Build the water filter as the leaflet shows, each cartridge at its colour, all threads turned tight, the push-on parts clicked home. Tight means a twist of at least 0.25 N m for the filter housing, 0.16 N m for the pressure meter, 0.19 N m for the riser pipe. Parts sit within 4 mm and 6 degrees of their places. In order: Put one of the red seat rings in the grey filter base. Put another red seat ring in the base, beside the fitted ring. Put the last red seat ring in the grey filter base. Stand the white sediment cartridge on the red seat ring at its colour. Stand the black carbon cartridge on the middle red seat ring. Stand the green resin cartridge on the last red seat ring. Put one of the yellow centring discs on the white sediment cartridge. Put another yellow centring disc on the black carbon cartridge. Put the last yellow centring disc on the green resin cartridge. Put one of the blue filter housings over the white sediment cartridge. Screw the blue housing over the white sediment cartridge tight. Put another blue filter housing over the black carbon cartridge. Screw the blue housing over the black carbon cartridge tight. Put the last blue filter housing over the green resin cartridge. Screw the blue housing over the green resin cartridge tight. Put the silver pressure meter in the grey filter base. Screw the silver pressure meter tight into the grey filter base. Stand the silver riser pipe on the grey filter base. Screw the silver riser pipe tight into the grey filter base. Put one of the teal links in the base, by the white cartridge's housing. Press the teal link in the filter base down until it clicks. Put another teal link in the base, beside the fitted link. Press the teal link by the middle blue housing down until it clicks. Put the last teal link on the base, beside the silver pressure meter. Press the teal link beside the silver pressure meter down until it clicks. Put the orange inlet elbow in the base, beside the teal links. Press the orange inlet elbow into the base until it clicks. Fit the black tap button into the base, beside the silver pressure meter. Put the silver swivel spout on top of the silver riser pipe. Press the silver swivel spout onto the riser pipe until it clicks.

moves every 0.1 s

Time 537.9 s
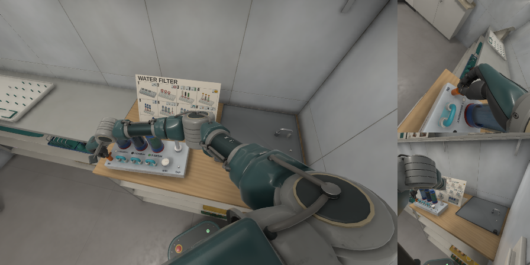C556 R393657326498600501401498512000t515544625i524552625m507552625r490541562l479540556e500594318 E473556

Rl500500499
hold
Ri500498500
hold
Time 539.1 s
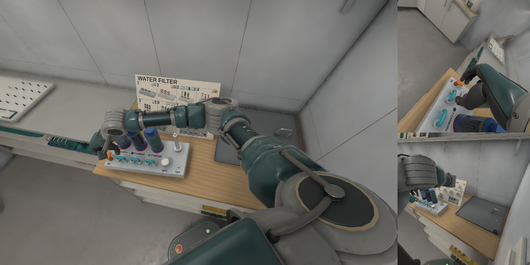C555 R410641321498600500400498502041t515519625i524575625m506575625r490540566l479539559e516590327 E473556

R542475501499491498500
R538477506500493499500
R531483506499495499500
R521489505
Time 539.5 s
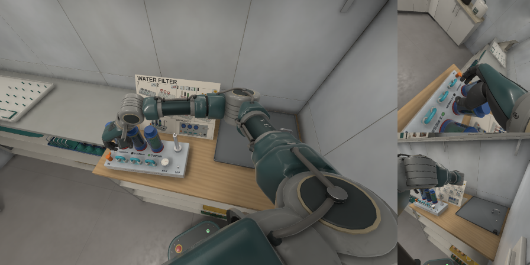C556 R424633324500600500400500494041t515519625i524575625m506575625r490540566l479539559e530585332 E473556

R511495502
R504499500
hold
R500500498
hold
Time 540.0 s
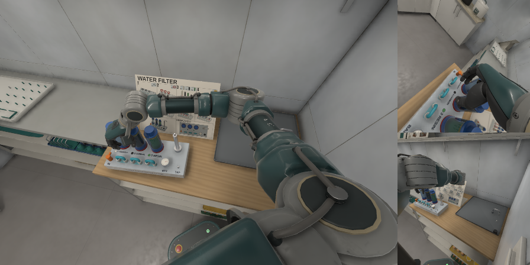C556 R426632324500600500400500493041t515519625i524575625m506575625r490540566l479539559e533584332 E473556

hold
Re499512495
Re498526488
Re496536482
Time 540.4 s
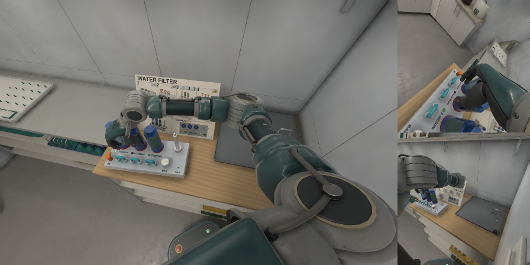C556 R426632324500600499400500493041t515519625i524575625m506575625r490540566l479539559e533589330 E473556

R499500498501500500500e494537479
Re492536477
Re489534475
Re487532473
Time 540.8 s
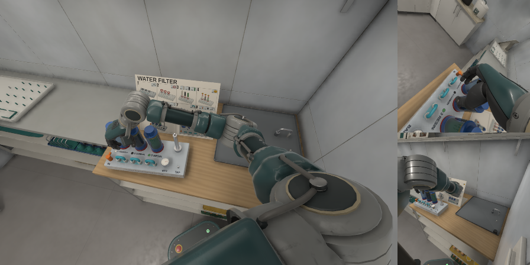C556 R426632324500600500400500493041t515519625i524575625m506575625r490540566l479539559e530603321 E473556

Re485531472
Re482529471
R500500498e480526469
R500500498500500499500e484517477
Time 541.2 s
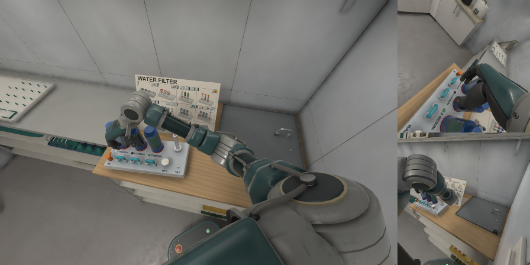C555 R427632325499600500400499494041t515519625i524575625m506575625r490540566l479539559e524615309 E473556

Re492507489
hold
hold
hold
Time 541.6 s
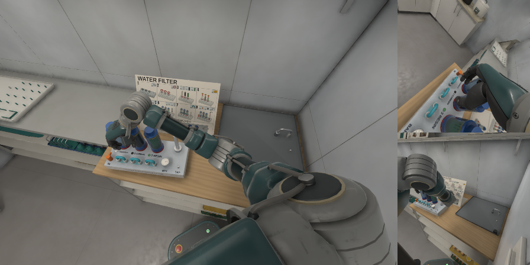C555 R427632325500600500400500494041t515519625i524575625m506575625r490540566l479539559e522617306 E473556

R499490499e502493509
R501480499e504487517
R508468504501500501500e507484520
R518464509
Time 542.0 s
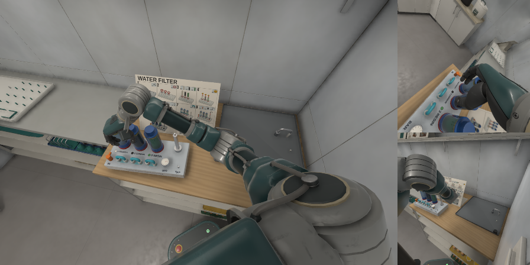C555 R429623326499600501400499494041t515519625i524575625m506575625r490540566l479539559e523613311 E473556

R532467516500500502500
R543476522500500502500
R550487526501500503500
R551493527502500504500
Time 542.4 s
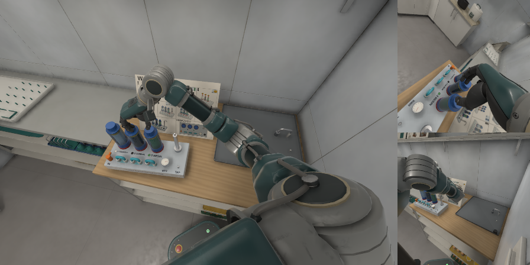C556 R446615336495600502400496494041t515519625i524575625m506575625r490540566l479539559e535610316 E473556

R552499527502500504500
R552502527503500504500
R551506527504500503500e544499489
R551508527504500503500e542499486
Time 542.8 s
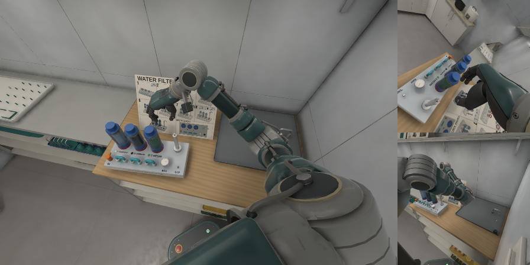C556 R466616348490599506401490493041t515519625i524575625m506575625r490540566l479539559e554609313 E473556

R551509526505504503500e541499483
R551510526505509503500
R551511525505513503500
R551512525505515502500
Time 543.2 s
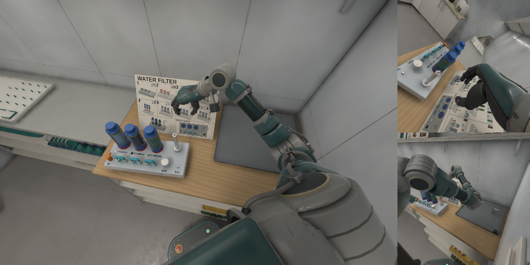C556 R486621359486598514401485506041t515519625i524575625m506575625r490540566l479539559e570609305 E473556

R551513522505517501500
R552513519505518501500e531499470
R553513514504519501500e529501466
R555514510503520500500e526501464
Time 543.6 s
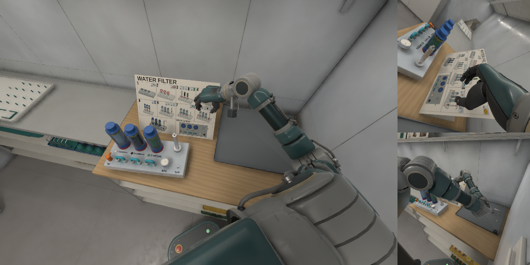C556 R508626367489597522406482530041t515519625i524575625m506575625r490540566l479539559e583608293 E473556

R555514505503521499500e523501463
R555514500502522499500e519502461
R554515494501523498500e515505459
R554515490499524498500e510506458
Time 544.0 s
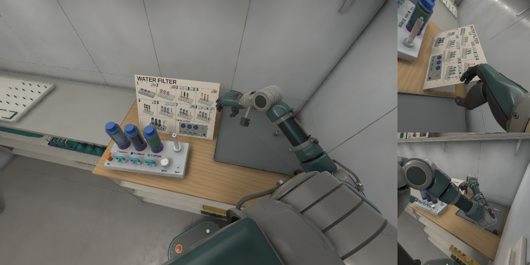C555 R530632368498596526419483556041t515519625i524575625m506575625r490540566l479539559e591609278 E473556

R553514484498524498500e506508457
R552514480497524498500e502508457
R550514475496524497500e498509457
R548514472495525497500e495508459
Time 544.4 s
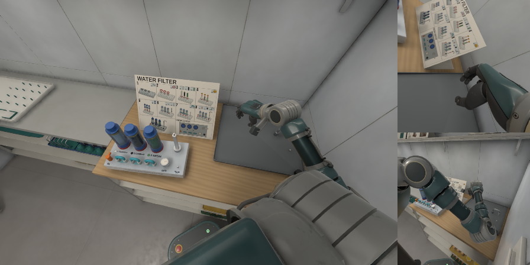C555 R550637362507597522439487578041t515519625i524575625m506575625r490540566l479539559e593612261 E473556

R546513469495525497500
R545513467494524497500
R545513466493523497500
R545514466492523497500
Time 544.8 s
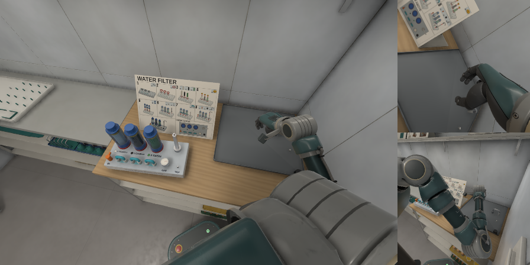C555 R569642350516598511467495594041t515519625i524575625m506575625r490540566l479539559e590614245 E473556

R545514466492522497500
R545514466492521498500
R545514466492520498500
R545514467492519499500
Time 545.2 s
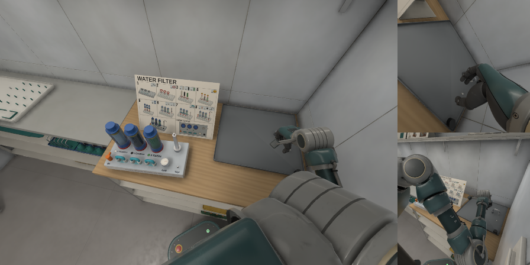C555 R591649334520598493499507600041t515519625i524575625m506575625r490540566l479539559e588614234 E473556

R545514467493517499500
R545514467494515499500e491500483
R543515468495511499500e491500484
R539515471496508500500
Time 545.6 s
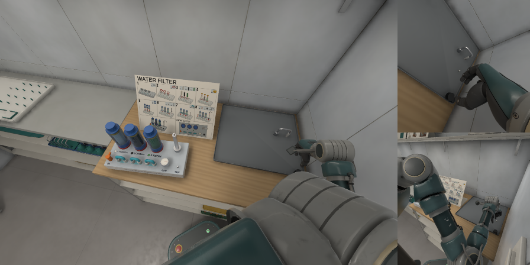C555 R609655321518597482518515597041t515519625i524575625m506575625r490540566l479539559e585614227 E473556

R529513478
R518513487
R507519494499500499500
R501527499
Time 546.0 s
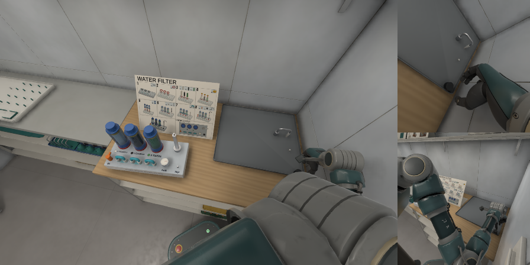C555 R616662316517596480520517596041t515519625i524575625m506575625r490540566l479539559e584613223 E473556

R499528501499500500500
R499524501
R499514500
hold
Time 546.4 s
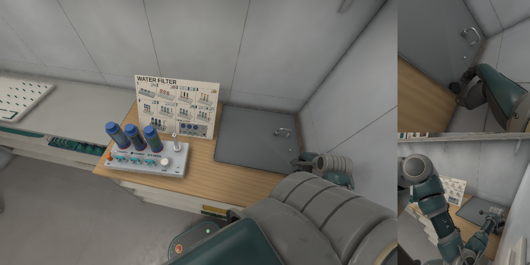C555 R616670316517596479520518596041t515519625i524575625m506575625r490540566l479539559e582615224 E473556

hold
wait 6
R498500501
hold
R498499501
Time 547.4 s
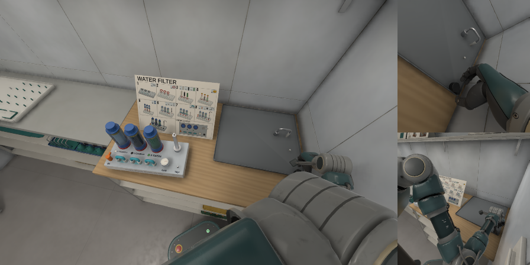C555 R615670316517596479520517596041t515519625i524575625m506575625r490540566l479539559e582615224 E473556

hold
hold
hold
R498504501
R497509501
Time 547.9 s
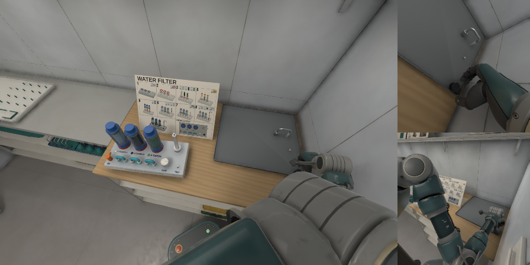C555 R615670316517596479520517596041t515519625i524575625m506575625r490540566l479539559e582615224 E473556

R497513501
R498514500
R498513500
R499511500
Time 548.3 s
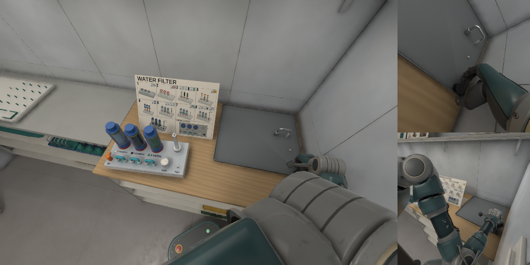C555 R615675317517596479520518596041t515519625i524575625m506575625r490540566l479539559e580617225 E473556

R499506500
hold
hold
R499500500t500504500i500498500m500498500
Rt500510500i500492500m500492500
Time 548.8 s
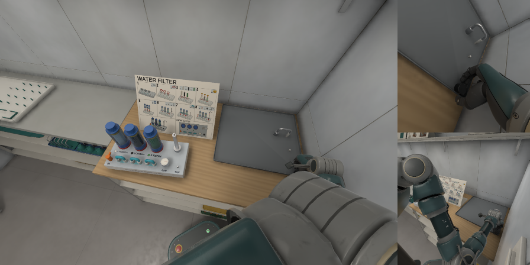C555 R615677317517596479520517596038t515521625i524573625m506574625r490540566l479539559e580617225 E473556

Rt500513500i500489500m500488500
Rt500508500i500489500m500489500
Rt500504498i500499499m500499499r500500499
Rt501512496i499497498m500497497r500500497l500500498
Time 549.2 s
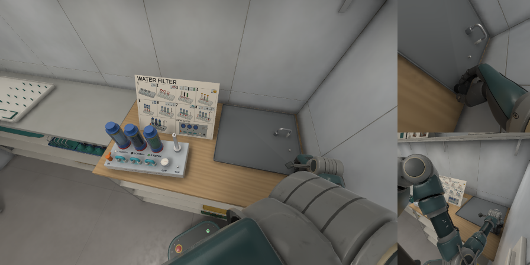C555 R615677317517596479520517596025t515527625i524567625m506567626r490541566l479539559e580617225 E473556

Rt502520493i498494497m500494496
R499499499m499492497r500500497l501500497
R499493500i499491498m499490497r500500497
R498487501t501511498i499494499m500493498l501501497
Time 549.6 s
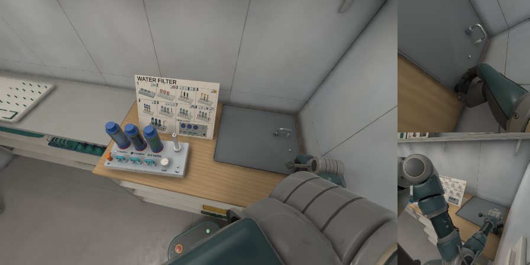C555 R615677316517596479520517596023t515530623i523567625m506568625r491540562l479539556e580617225 E473556

R493483503r499500497
R485482506r499500497l500500498
R472483512t501512497l500500498
R459486518r500501497l500500498
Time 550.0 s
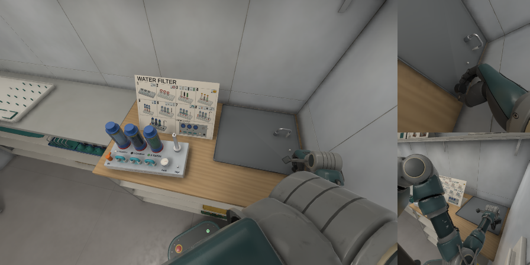C555 R607669320517596479520517596024t515529624i523567625m507568625r490540559l479540553e580617226 E473556

R450489522
R447492523t501514496i500493499l500501499
R447494523t501516495i500492498m499492497r500501499l500501499
R447495523t501518494i499491498m499491497r500501499
